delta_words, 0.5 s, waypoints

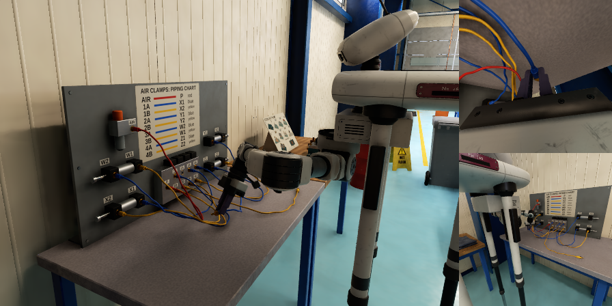R -27 470 1045, -42 87 -27, 52 -1 -85, 14. Base. Camera 1443, 0 24 97, 100 -1 0

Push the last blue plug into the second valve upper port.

R left 19 up 61 away 131 cw 24 close 13
